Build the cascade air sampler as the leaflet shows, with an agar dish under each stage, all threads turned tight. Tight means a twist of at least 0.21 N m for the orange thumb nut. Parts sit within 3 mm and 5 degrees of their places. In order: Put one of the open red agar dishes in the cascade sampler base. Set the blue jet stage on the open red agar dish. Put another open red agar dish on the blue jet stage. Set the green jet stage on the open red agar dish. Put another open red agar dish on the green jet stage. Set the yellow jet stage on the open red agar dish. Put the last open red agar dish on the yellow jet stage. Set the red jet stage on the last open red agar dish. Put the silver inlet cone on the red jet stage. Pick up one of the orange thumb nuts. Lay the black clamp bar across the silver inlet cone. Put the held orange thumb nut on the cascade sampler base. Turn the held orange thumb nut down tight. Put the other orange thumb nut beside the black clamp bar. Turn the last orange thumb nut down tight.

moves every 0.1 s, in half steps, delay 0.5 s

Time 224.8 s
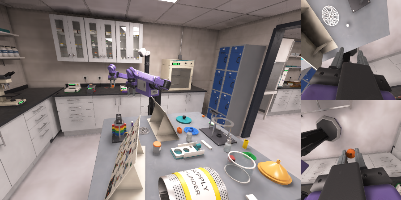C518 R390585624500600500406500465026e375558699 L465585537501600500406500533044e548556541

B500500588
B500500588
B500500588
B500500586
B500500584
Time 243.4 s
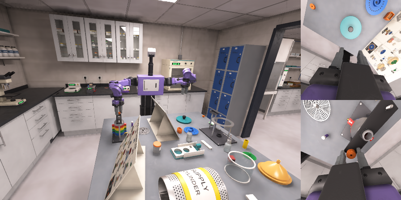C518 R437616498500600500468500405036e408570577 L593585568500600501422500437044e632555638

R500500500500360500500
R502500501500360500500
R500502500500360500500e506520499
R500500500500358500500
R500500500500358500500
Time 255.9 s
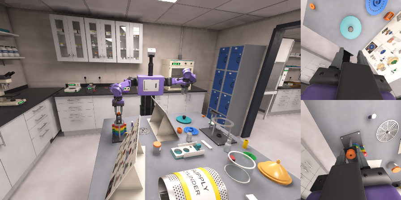C518 R437617498500600500594500533036e410578576 L593585568500600501422500437044e632556637

R500500500500644500495e495486504
R500500500500644500500
R500500500499644502500e497484500
R500500500499644502500
R500500500499644502500e494486501
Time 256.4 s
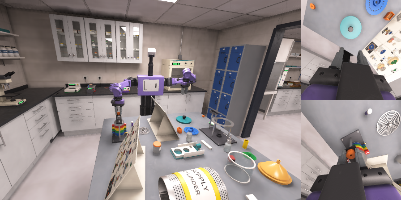C518 R437617498500600500597500476027e409576576 L593586568500600501422500437044e632557637

R500500500500644500500
R500500500500644500500e498486503
R500500500500644500500
R502500501500644500500e498484503
R502500501500644500500
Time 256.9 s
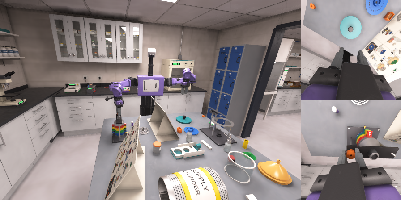C518 R437617498500600500527500404027e408572576 L593585568500600501422500437044e632557637

R502500501499644502500e498484503
R502500501499644502500
R500500503499644502500e498484503
R500500503500642500500
R500500503500642500500e500488500
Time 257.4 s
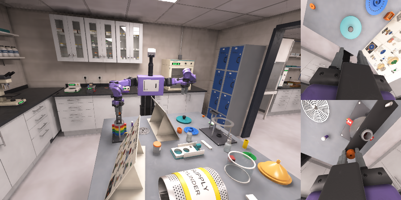C518 R437617498500600500430500429027e408568577 L593585568500600501422500437044e632557637

R502500501500644500500
R502500501500644500500
R502500501500644500500e504478501
R502500501500644500500
R502500501500644500500e503486500
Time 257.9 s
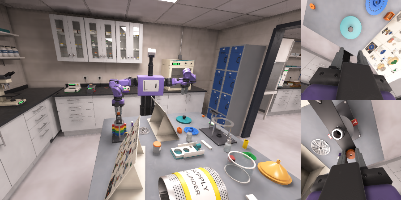C518 R437617498500600500403500524027e408564577 L593585568500600501422500437044e632557637

R502500501500636500500
R502500501500596500500
R502500501500552500500
hold
hold
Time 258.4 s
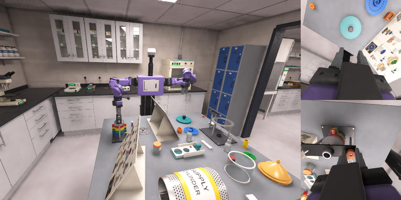C518 R437617498500600500473500596027e408560577 L593585568500600501422500437044e632556637

hold
R502500501500452500510
R502500501500406500509e497518498
R500500500500368500500
R497500500500358500500
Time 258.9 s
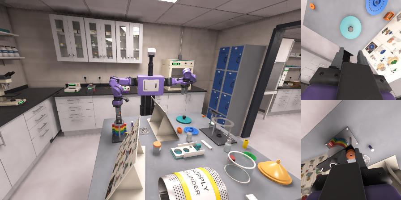C518 R437617498500600500516500599027e409559577 L593585568500600501422500437044e632556637

R498500499500356500500e497518500
R500500500500356500500
R500500500500356500500e498526496
R499500502500358500500
R499500502500358500500
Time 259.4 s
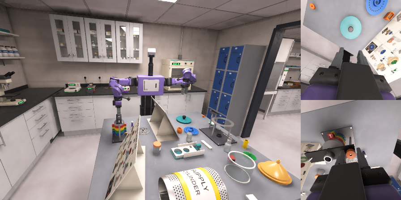C518 R437617498500600500456500590036e408561577 L593585568500600501422500437044e632556637

R499502502500358500500e497516500
R500500500500356500500
R500500500500356500500e502522494
R501498498500356500500
R500500500500356500500e501522498
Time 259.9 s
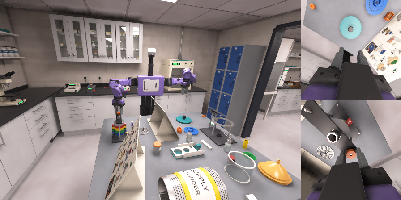C518 R437617498500600500400500507036e407565577 L593585568500600501422500437044e632556637

R500500500500356500500
R499500502500356500500e504522498 Le500504500
R500498500500356500500
R500500500500358500500
R500502500500358500500e505518496
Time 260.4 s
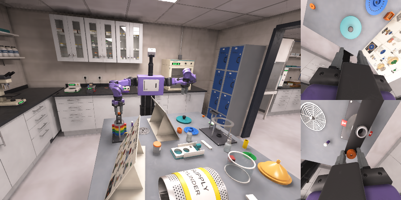C518 R437617498500600500445500417036e407569577 L593585568500600501422500437044e632556637

R500502500500356500500 Le500496503
R500500500500356500500e506526499
R500500500500356500500
R500500500500356500500
R500500500500356500500e506520499
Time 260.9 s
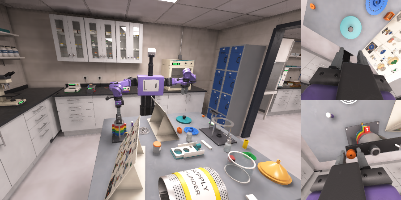C518 R437617498500600500544500410036e408573576 L593585568500600501422500437044e632557637

R500500500500356500500
R500500500500372500500
R500500500500450500500
R500500500500540500487e498496503
R499500502500610500500
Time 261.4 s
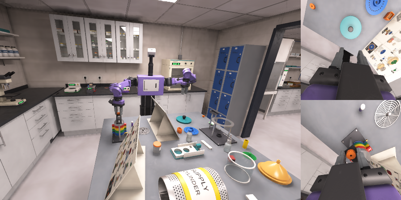C518 R437617498500600500600500494036e409577576 L593585568500600501422500437044e632556638

R502500501500636500500e496488502
R502500501500642500500
R502500501500644500497
R502500501500644500500e495486504
R502500501499644502500
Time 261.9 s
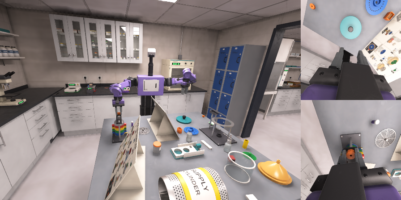C518 R437617498500600500599500517026e409578576 L593585568500600501422500437044e632556638

R502500501499644502500
R500500500500640500500e497482500
R500500500500476500505
hold
hold
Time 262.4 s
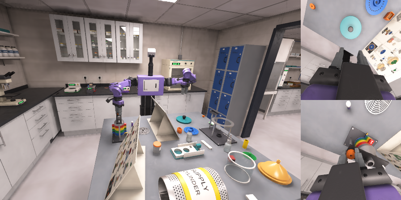C518 R437617498500600500564500423026e408574576 L593585568500600501422500437044e632556637

hold
hold
R498500499500496500490
hold
R498500499500500500500
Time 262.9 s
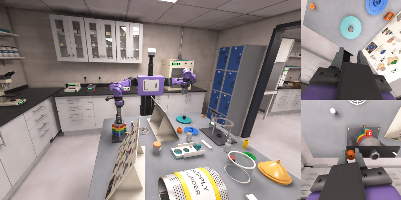C518 R437617498500600500553500415026e408573576 L593585568500600501422500437044e632556638

R498500499500508500500
R498500499500518500500
R500500500500526500500
R500500500500528500500
R500500500500528500500e502500497
R500500500500528500500
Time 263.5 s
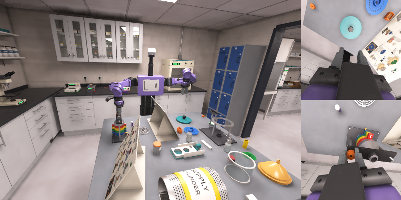C518 R437617498500600500555500416026e408573576 L593585568500600501422500437044e632556638

R500500500500520500500
hold
hold
hold
hold
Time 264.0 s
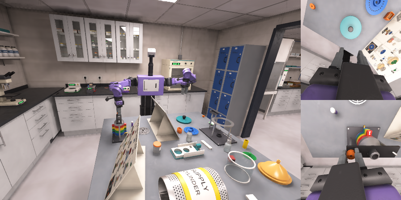C518 R437617498500600500539500408025e408573576 L593585568500600501422500437044e632556637

R500500500500502500513
hold
R500500500500502500500
hold
R500492500 L506504502
R499464502 L524522508
R502434507 L548542516
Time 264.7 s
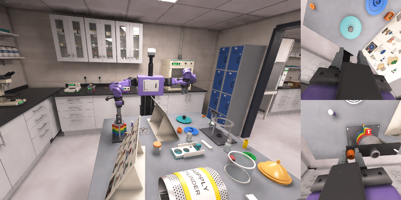C518 R437617498500600500535500406038e408573576 L593585568500600501422500437044e632556637

R505412526e488466506 L572564525
R511408551e469464521 L589576532
R517418583e445470539 L597584534
R520434609e434474547 L596586536
R522446623 L596586533
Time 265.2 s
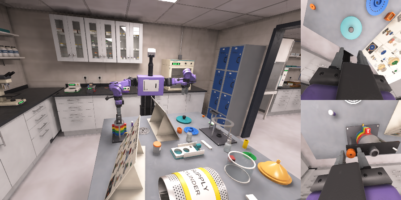C518 R437613498500600500534500406038e408570576 L596588569500600501422501437044e633558640

R523450628 L596586533
R523452631 L597588534
R526452628 L597588534
R523456618e464478548 L597586534498500499500
R520462599e475484536 L597586534
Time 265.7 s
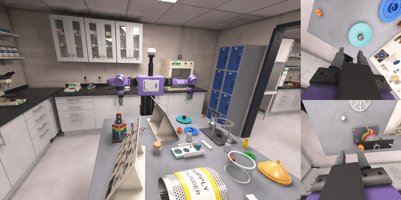C518 R440596515500600499534499406038e397564584 L615605576499600501422500437044e637567655

R511478564e486492522 L596586533
R506488532 L597584531
L597586531
L595584530
L585576527
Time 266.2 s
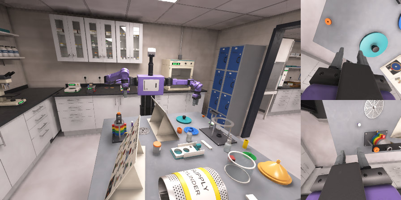C518 R445587540500600499534499406038e387559595 L636624583499600501422500437044e637571667

L572562525
L552544517
L534530511
L516516505
hold
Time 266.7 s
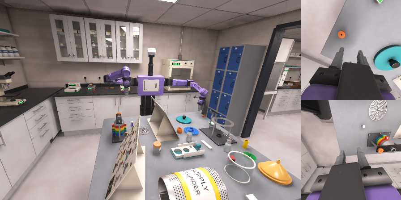C518 R445585544500600500534500406038e386558597 L656642590500600501422500437044e637573670

hold
R500500500
hold
hold
L510514487
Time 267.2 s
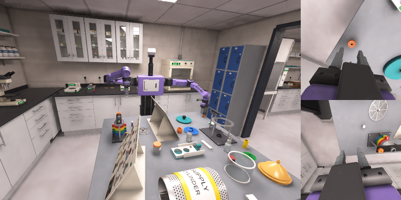C518 R445585544500600500534500406038e386558597 L663649592500600500422500437044e637574669

L515530477
L515546477
L508552486
L504546495
L502532501498500499500
L500516503
hold
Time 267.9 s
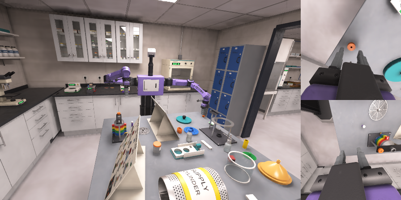C518 R445585544500600500534500406038e386558597 L665652590500600500422500437044e637574665

hold
hold
L498500499500500500476
hold
hold
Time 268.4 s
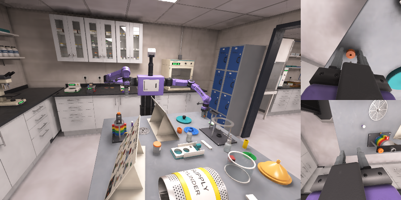C518 R445585544500600500534500406038e386558597 L665659589500600500422500437044e637574663

L500500500
L500494500
L500468500500500500492
L496438499
L481410498
L462396494
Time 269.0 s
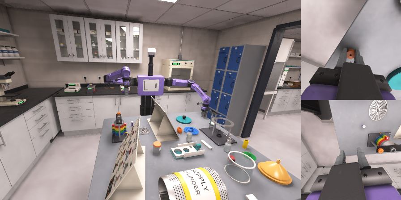C518 R445585544500600500534500406038e386558597 L665659589500600500422500437026e637574663

L434396490
L413404486
L399410484
L394412484
L394412484
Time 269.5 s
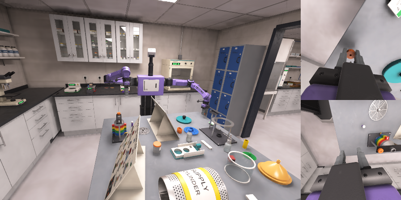C518 R446585544500600500534500406038e386558596 L663647589501600499422500437026e637573667

L394414484
L392414483
L391414482
L389414484
L391412485
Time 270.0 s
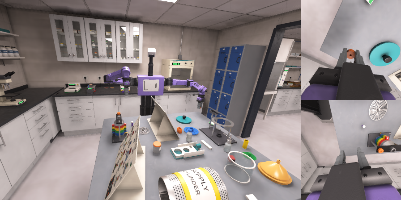C518 R445585544500600500534500406038e386558596 L643627585501600499422500437026e637573670

L392412483
L392412483
L392414483e495468431
L394414484
L401422485
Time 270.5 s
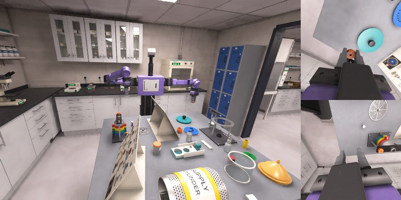C518 R445585544500600500534500406038e386558596 L621609582501600499422500437026e637570663

L417434487
L445456493
hold
hold
L500500500
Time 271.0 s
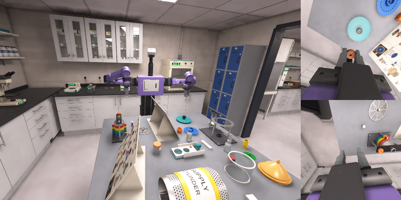C518 R445585544500600500534500406038e386558596 L599591578501600500422500437026e636562649

hold
hold
hold
hold
B500500496
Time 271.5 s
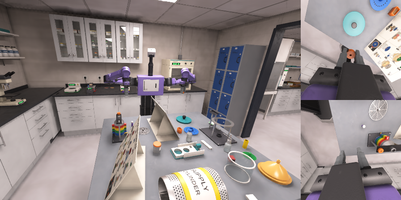C518 R446585544500600500534500406038e386558597 L592585577500600500422500437026e634558644

B500500490
B500500481
B500500473
B500500465
R496500502 L496498499 B500500458
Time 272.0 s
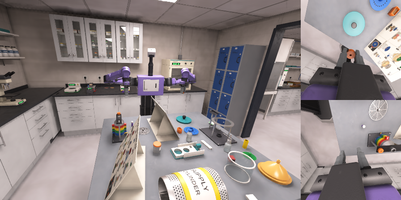C518 R445585544500600500534500406038e386558597 L591585577500600500422500437026e634558644

B500500451
B500500444
B500500438
R497500500 L498500499 B500500433
B500500428
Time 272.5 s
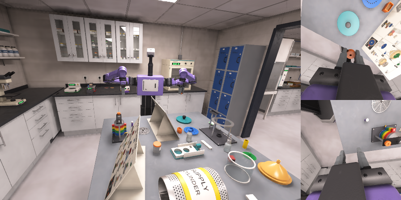C518 R433585550500600500525500403038e380558609 L582585568500600500416500445026e631558630

B500500423
R499500502 B500500419
B500500416
B500500414
B500500412
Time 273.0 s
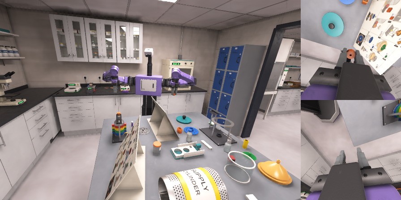C518 R409585569500600500503500400038e370558637 L558585553500600500406500465026e620558602

B500500411
B500500410
B500500411
B500500412
B500500414
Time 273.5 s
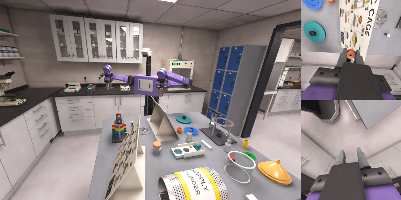C518 R383585600500600500473500404038e367558678 L521585541500600500400500494026e595558570

B500500417
B500500420
B500500424
B500500429
B500500434
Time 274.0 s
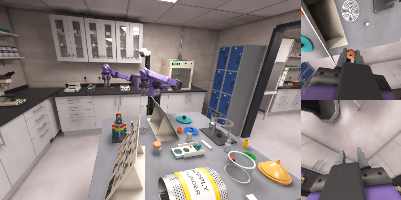C518 R368585640500600500444500417038e377558719 L481585541500600500403500526026e560558546

B500500440
R501500498 B500500446
B500500453
L503500500 B500500460
B500500468
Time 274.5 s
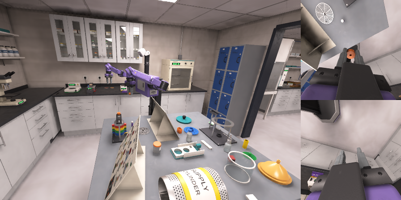C518 R366585676500600500425500434038e394558750 L449585551500600500413500550026e526558534

B500500476
R500500497 B500500483
R501500496 L502500497 B500500491
B506500497
B519500500
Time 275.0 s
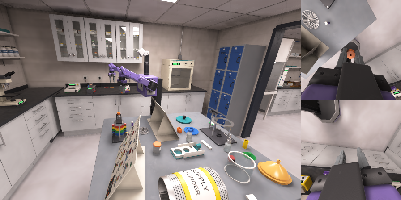C518 R369585697500600500415500447038e409558766 L431585561500600500423500563026e505558532

R497500498 B534500500
L488504496501500498500 B543500500
B543500500
B533500500
B516500500
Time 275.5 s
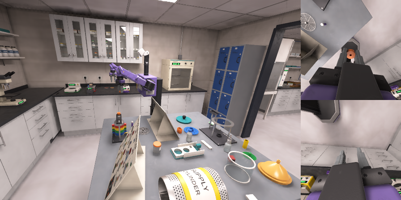C518 R369585701499600500413499450038e409558768 L426585562499600499425500566026e498558531

hold
hold
hold
hold
hold
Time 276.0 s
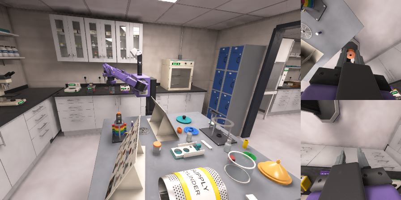C518 R348586694501600501413501450038e393558762 L406586555501600500425501566026e481558525

hold
hold
hold
hold
hold
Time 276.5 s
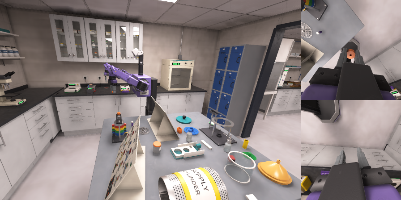C518 R351585695500600500413500450038e393558762 L409585556500600500425500566026e482558525

hold
hold
L513500470
L526498437
L539498399
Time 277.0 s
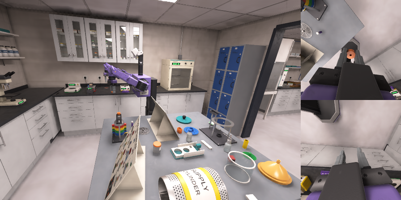C518 R352585695500600500413500450038e393558762 L409585556500600500425500566026e482558525

L545500378
L548502368
L547502365
L549502366
L549504366
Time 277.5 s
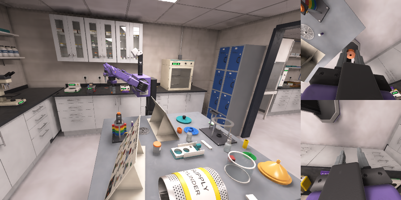C518 R351585695500600500413500450038e393558762 L412585548500600500425500566026e487560525

L549508366
L549516366
L548526368
L547536372
L545546376
